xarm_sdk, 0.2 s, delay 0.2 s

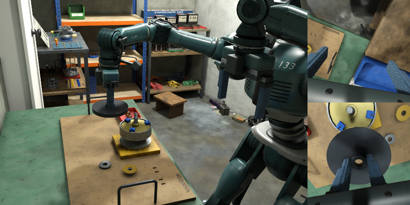R 562 -241 189, 1 -1 -100, 30 95 -1, 29. L 402 166 325, 1 0 -100, 0 100 0, 110. Base. Camera 884 618 599, -45 -79 -41, -88 48 4
right.set_servo_cartesian([562.1, -240.8, 189.3, -179.7, 0.8, 162.4])
right.set_gripper_position(223)
left.set_servo_cartesian([401.6, 165.6, 324.7, 179.8, 0.4, -179.9])
left.set_gripper_position(850)
base.move(0.0, 0.0, 0.0)

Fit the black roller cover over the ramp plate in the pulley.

right.set_servo_cartesian([482.6, -211.7, 191.1, -180.0, 0.1, 162.4])
right.set_gripper_position(0)
left.set_servo_cartesian([401.9, 165.6, 324.7, 179.8, 0.4, -179.9])
base.move(0.0, -0.2, 0.0)
